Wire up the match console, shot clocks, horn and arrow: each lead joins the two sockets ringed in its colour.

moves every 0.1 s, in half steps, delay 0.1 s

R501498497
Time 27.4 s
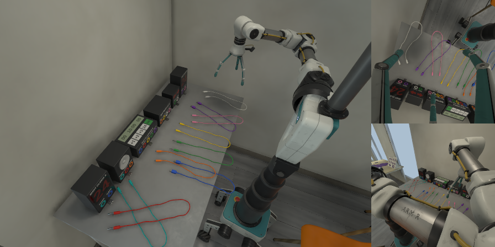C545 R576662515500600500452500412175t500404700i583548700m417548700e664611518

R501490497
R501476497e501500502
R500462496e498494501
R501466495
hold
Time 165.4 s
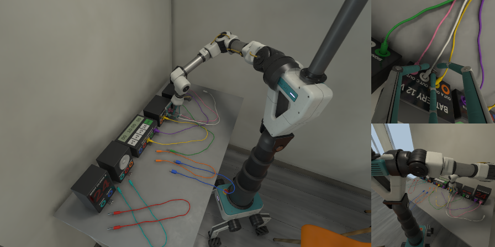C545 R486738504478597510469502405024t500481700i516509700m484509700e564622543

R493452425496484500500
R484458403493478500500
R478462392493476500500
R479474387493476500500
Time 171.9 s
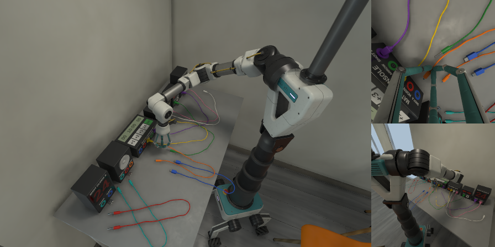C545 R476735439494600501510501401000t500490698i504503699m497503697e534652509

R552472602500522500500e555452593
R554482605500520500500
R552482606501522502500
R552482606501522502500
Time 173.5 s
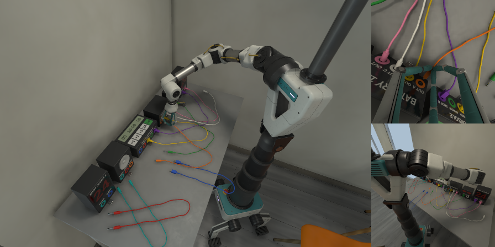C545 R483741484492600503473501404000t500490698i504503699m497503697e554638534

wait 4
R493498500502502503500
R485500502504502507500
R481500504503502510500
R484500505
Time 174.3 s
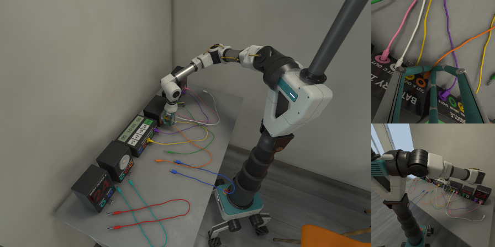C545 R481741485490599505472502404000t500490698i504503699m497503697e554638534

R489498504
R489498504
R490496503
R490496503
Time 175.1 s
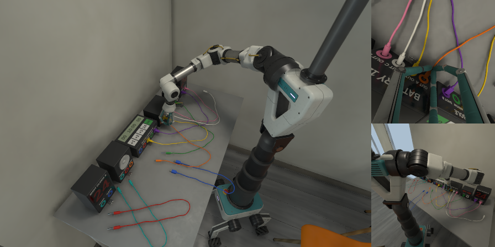C545 R478742486488599505472501404000t500491698i504503699m497503697e553639533

hold
hold
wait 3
R496494500503500510500t500538481i454473468m540475473
R497492502509500518500t500539479i453472465m542474470
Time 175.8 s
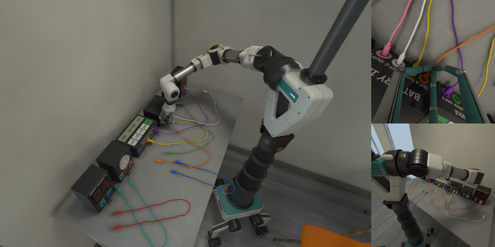C545 R478742486487599505472501404000t500491698i504503699m498503696e553639533

R497492502510500524500i452471465
R495492503510500524500t500539479
R490494503508500516500
R484492508t500537482i455473468m539475473
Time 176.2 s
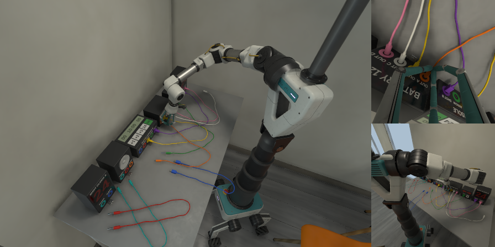C545 R478741486475596510472503404000t500491698i504503698m498503696e555637535

R478490511t500532485i460476474m534478478
R475490513t500527488i465479479m528481483
R476488510t500522491i471482484m522485488
Rt500516494i474484486m516487491
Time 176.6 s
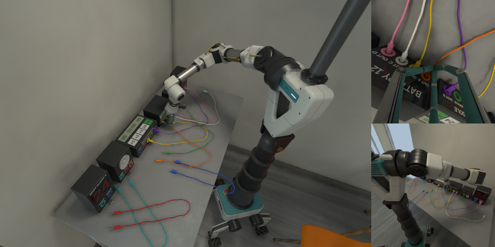C545 R477741487476596511471504404000t500493697i506503700m500504696e555637535

R483490503500500504500t500517494i473484485m517486490
R486494504t500518493i471484484m519486489
Rt500519492i470483483m520485488
Rt500521492i469482483m521485488
Ri468482482m523484487
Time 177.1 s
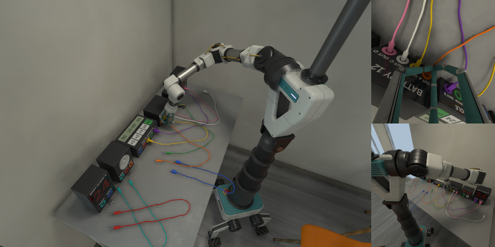C545 R476740487475596511471503404000t500493697i505503699m499504696e555637535

Rt500522491i467481481m524483486
Rt500523490i465480479m525482485
Rt500524490m526482484
Rt500525489i463479477m527481483
Rt500526488i462478476m528480482
R492494502t500527488i461478475m530480481
R497496499t500524490i465480479m525482485
R503496498t500521492i469482482m522484487
R507498496t500519493i471483484m520485489
R507498496t500512496i479488489m512490493
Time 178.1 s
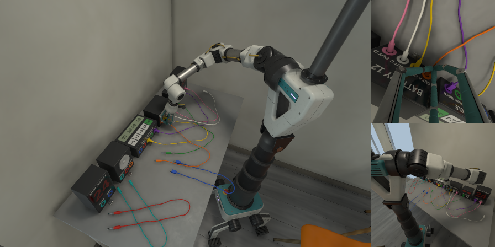C545 R476740487474596511471503404000t500495696i505503699m499503696e556637535

Rt500497501i497499497m497499500
Rt500488503i509506500m487506503
Rt500488503i510507500m487506503
Rm488505503
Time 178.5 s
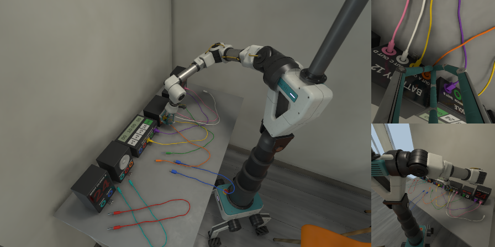C545 R476740487474596511471503404010t500487699i510506699m492506698e556637535

Rm495502501
R503496498t500499500
hold
hold
hold
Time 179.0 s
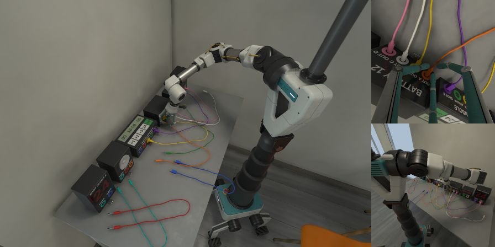C545 R477740487474596511471503404024t500482700i515509699m484509699e556637535

hold
R508476493
R512458481499498498500
R515444451496488498500
R517448420493478497500
R516458395492472498500e480506486
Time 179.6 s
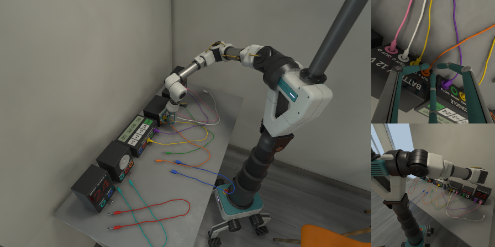C545 R478733482474596509475502403024t500482700i515509699m484509699e555635536

R516470383489470497500
R518486378489470497500
R519500377488468496500
R519510377491468496500
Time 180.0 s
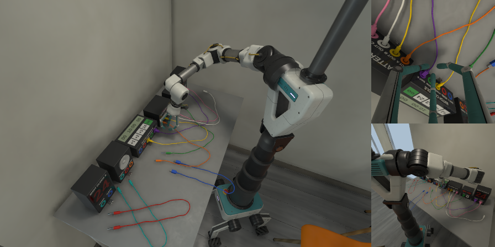C545 R481729460475597498494496400024t500482700i515509699m484509699e550640530

R518512378491470496500
R518514382491470496500
R516514390491472496500
R514510415492478498500
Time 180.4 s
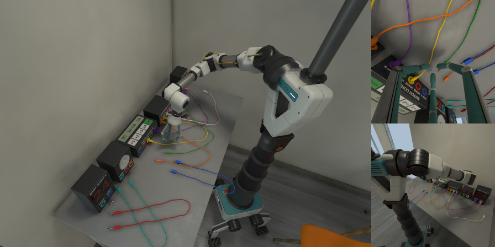C545 R484732438479597488513491401024t500482700i515509699m484509699e544649521

R510506438493486500500
R506502466496492500500
R505500485498496501500
R502498496
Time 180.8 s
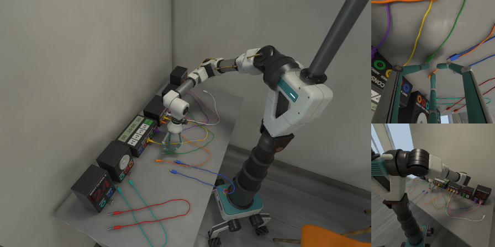C545 R486733427481597483521487403024t500482700i515509699m484509699e542653517

hold
hold
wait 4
R505512501509502492500e486500488
R509526504517502485500
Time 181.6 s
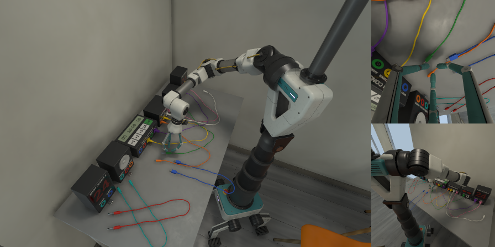C545 R486734428481597483521487403024t500482700i515509699m484509699e542653516

R509540504525504480500
R509546504527504479500
R508544502520504483500
R507540500
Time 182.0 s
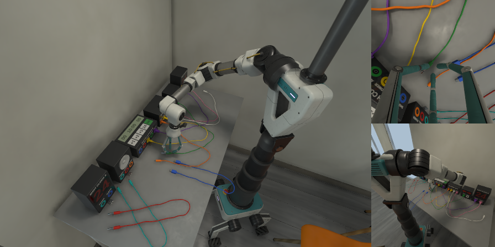C545 R488741430493600497518499402024t500482700i515509699m484509699e536656507

R505532501
R505524501
R502512499
R501504497
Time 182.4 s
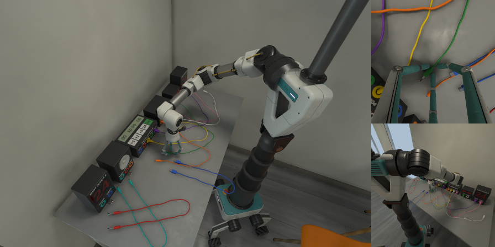C545 R489747430495600500518501402024t500482700i515509699m484509699e536658506

hold
Rt500503500i499499500m502499500
Rt500505500i497498500m504498500
R502498499t500505500m504498500
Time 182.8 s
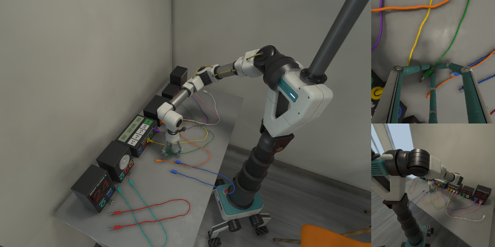C545 R488748430495600500518501402019t500485700i514508699m486508699e536658505

Rt500505500i497498500m504498500
Rt500505500i497498500m504497500
Rt500500499i497498501m500499500
Rt500499499i496498500
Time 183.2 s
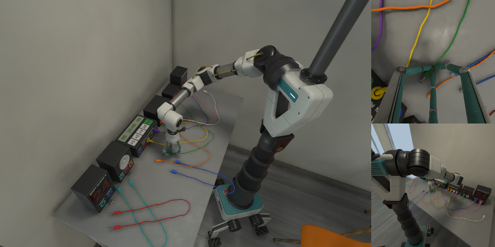C545 R488748430495600500518501402013t500488700i511507700m488508700e536658506

Ri495497500
Ri495497499
R503498498t500500501i495497500
Ri495497500
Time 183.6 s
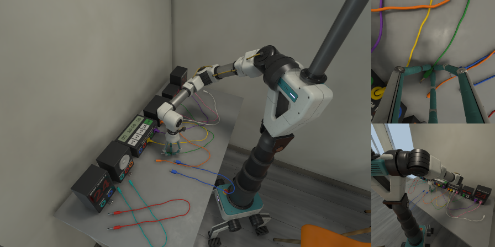C545 R488748430495600500518501402011t500486700i506504700m487507700e536658506

Ri495497500
Rt500500499i495497499
Rt500505498i495497498m505498498
R502498499t500511497i490494495m511494496
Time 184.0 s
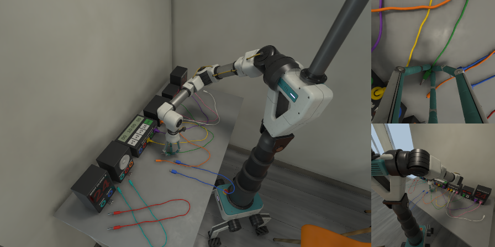C545 R488748430495600500518501402007t500486700i502502700m488507699e536658505

hold
hold
hold
R502500499t500510497i489492495m508495497
Rt500511496i487491493m511494496
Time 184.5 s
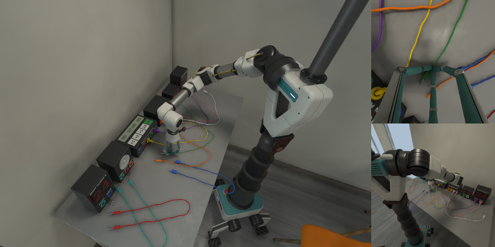C545 R488748430495600500518501402002t500489699i501502700m492505698e536658506

Rt500512495i485490492m512493495
hold
Rt500513495m512493495
Ri484489492m512493495
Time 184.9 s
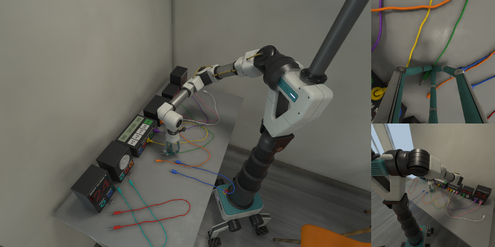C545 R488748430495600500518501402001t500490699i501502699m494504698e536658505

hold
hold
R502486499t500520492i476485486m520488490
R502472499501504502500t500525489i470481482m526484486
R502450499501512502500t500526489i469481481m527484485
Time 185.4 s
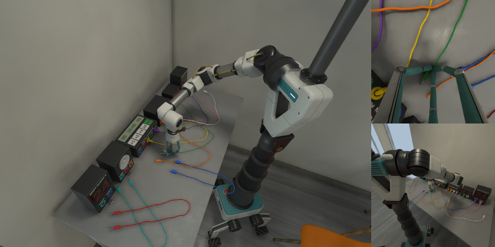C545 R488746430495600500517501401000t500490699i501502699m495503697e536658506

R499434503501520502500
R490432527501528502500
R480442552501534502500
R472462577499538503500
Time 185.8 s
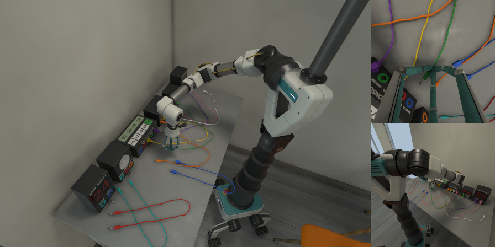C545 R486735434494600501502501400000t500490699i501502699m495503697e536654510

R463480590499538503500
R458508581501536502500
R457528561501532502500
R462540534501522502500
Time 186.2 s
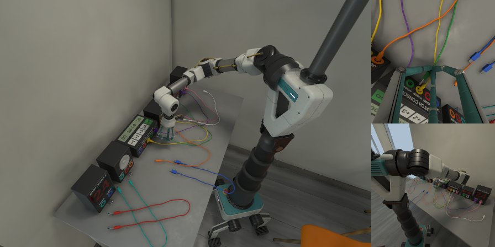C545 R479736449493600503479501402000t500490699i501502699m495503697e539651515

R472536519501514502500t500523491i472483484m523487489
R485522506
hold
R502500499501500502500
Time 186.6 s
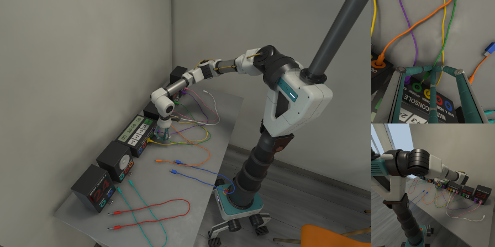C545 R475741452493600503473501404000t500490699i501502699m495503697e539653514

hold
hold
hold
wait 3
R493494500500502500500
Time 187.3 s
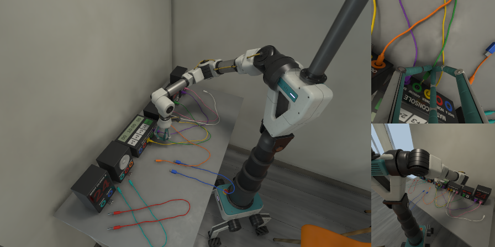C545 R475741452492600504473501404000t500490699i501502699m495503697e539653514

R484492500499506498500
R482494501
R488498503499504498500
R492500502
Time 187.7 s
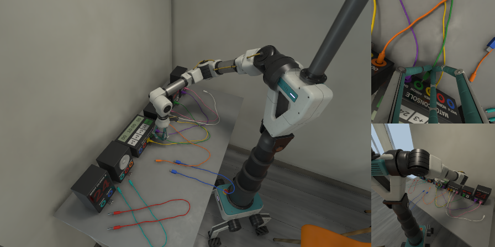C545 R472741452494600503470501405000t500490699i501502699m495503697e538653513

R494500501
R494500501
R494500501
R495498503
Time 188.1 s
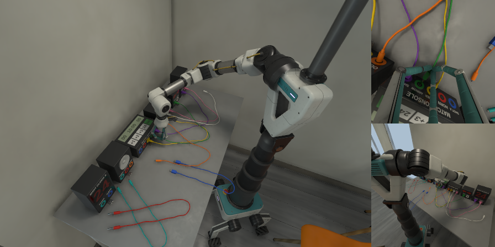C545 R471741453494600503470501405000t500490699i501502699m495503697e538653512

R494496501
hold
hold
hold
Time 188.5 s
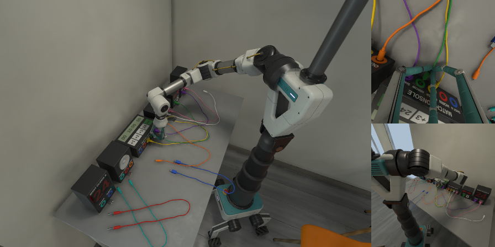C545 R469741453494600503470501405000t500490699i501502699m495503697e537653512

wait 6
R498498501503500505500t500528487i466479478m529483483
R495496503503500510500t500530486i464478477m531482482
R490496503505500513500
R489496504505500513500
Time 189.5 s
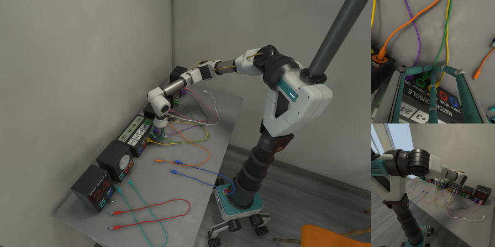C545 R469741453490599504470501405000t500490699i501502699m495503696e538653513

R487498505505500513500t500534484i459475472m535480479
R485498506505500513500t500538481i455473468m540477475
R487498505506500515500t500541478i451471463m544475470
R485496506506500515500m543475470
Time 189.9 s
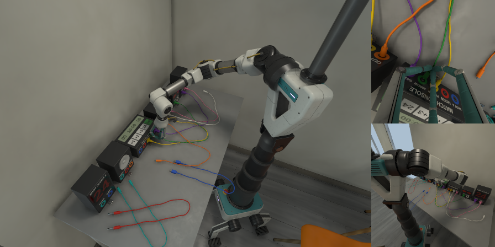C545 R467741454483598507470502405000t500490699i501502699m496503696e538653513

R481494511
R476494514
R472492515
R472492515
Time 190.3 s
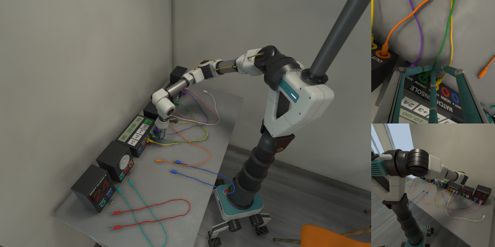C545 R465741455479597509470503405000t500491698i501502699m496503696e539652513

hold
R485492509m542475471
hold
hold
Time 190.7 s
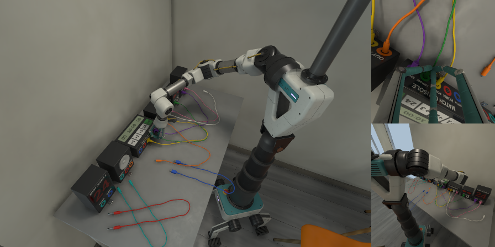C545 R464741456480597509470503405000t500491698i502502699m497503696e538652513

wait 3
R490494506t500534483i458474471m535479478
R497494502t500529487i463478477m529482484
R502496499t500526489i468480481m525485487
R507498496t500524490i470482482m523486488
Rt500517493i480487488m516490493
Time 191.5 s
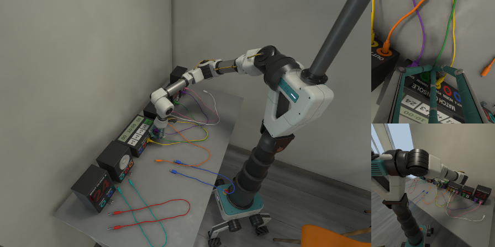C545 R465741455479597509470503405000t500490699i501502699m496503696e539653514

Rt500503498i499498496m501499499
Rt500493501i513506500m490506503
Rt500491501i515507501m489506503
R505496497t500491501i516507502
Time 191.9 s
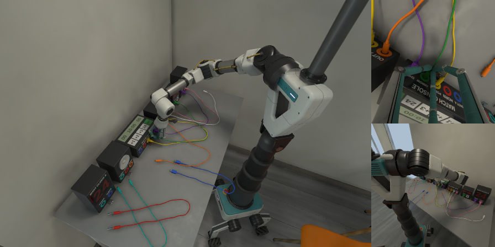C545 R465741455478597510470503405011t500486699i508505698m490506698e539653514

Rt500497501i506503501m497502501
Rt500501500i501500500
Ri498499500
hold
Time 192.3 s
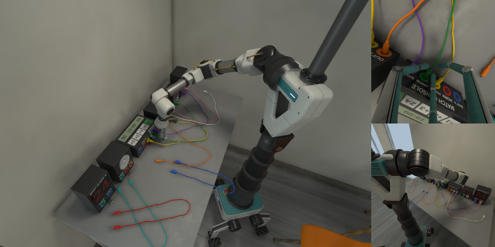C545 R465741455478597510470503405025t500482699i517509700m484510700e539653514

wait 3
Re515526494
Re528548485
Re539564479
Re540564474
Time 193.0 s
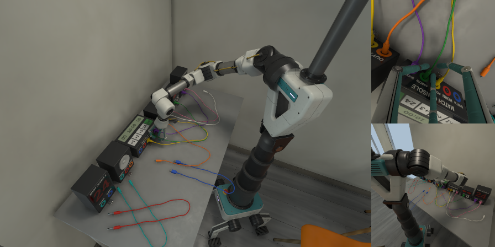C545 R465741455478597510470503405024t500482699i516509700m484510700e543659512

R502498499e540564469
Re540564462
Re542564457
Re540564450
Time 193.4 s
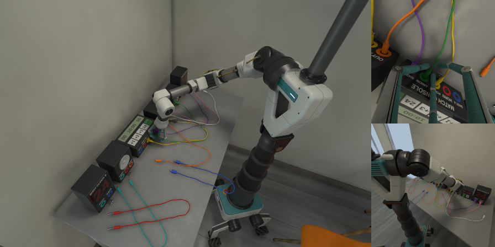C545 R465741455478597509470502405024t500482699i516509700m484510700e550671505

Re540562446
Re539560440
Re530544449
hold
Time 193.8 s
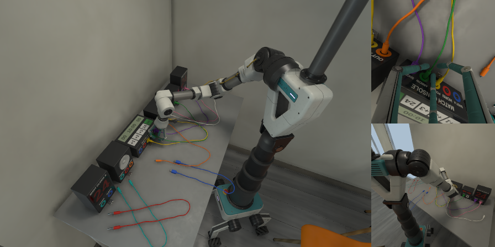C545 R465741455478597509470502405024t500482699i516509700m484510700e557682495

hold
hold
R510478501e496488521
R523458507500502500500e496474544
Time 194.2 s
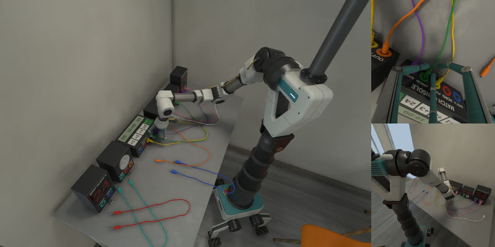C545 R465741455478597510470503405024t500482699i516509700m484510700e557682494

R549454531498508501500e515466572
R574464554497512502500
R592472573497516502500
R598472579496516500500
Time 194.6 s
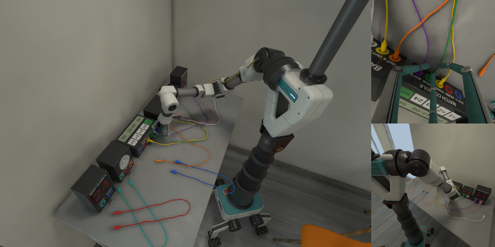C545 R474734462477597510465501406024t500482699i516509700m484510700e565677508

R599472580496518500500
R599474580496518500500
R600480582498518501500
R600484582498518501500
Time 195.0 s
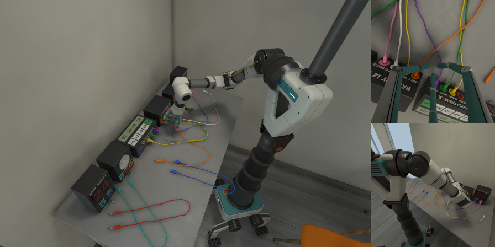C545 R492730476477597509455498411024t500482699i516509700m484510700e583671523

R600492582498518501500
R600498582497518502500
R600502582497518502500
R602504581498518501500
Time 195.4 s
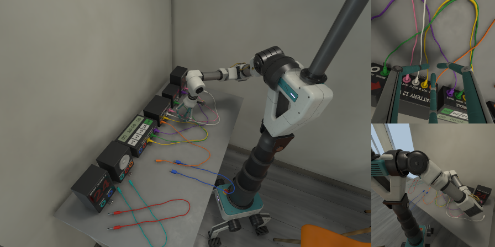C545 R510729492477597510446495416024t500482699i516509700m484510700e606662531

R601506584498518501500
R600506582498518501500
R601506584498518501500e645478458
R600504582498518501500e640494435
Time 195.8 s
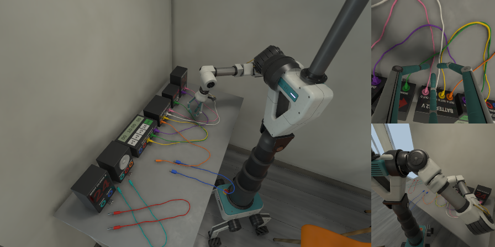C545 R527730507477597510437493423024t500482699i516509700m484510700e632656528

R600506582499518503500e635514406
R600506582499518503500e620530384
R600506582497518502500e599542369
R599506580497518502500e576538378
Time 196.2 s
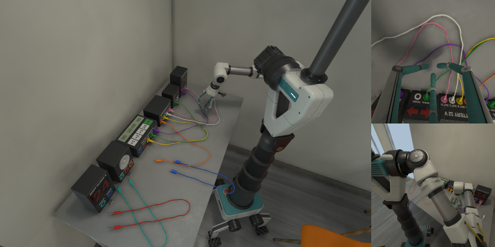C545 R546731522477597511429491430024t500482699i516509700m484510700e654660509

R599508580498518501500e556532392
R597508580498516501500e539526409
R587506571498516501500e523524426
R574506561498514501500e516510453
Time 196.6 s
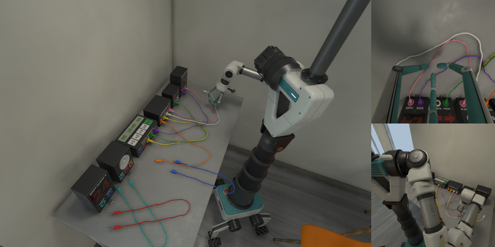C545 R564732537477597510422488439024t500482699i516509700m484510700e663665491

R551504542500510500500
R533502527500506500500
R514498512
hold
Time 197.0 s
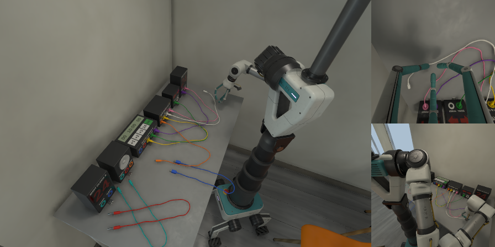C545 R573733545477597511419487443024t500482699i516509700m484510700e665664487

hold
hold
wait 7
R496500498
hold
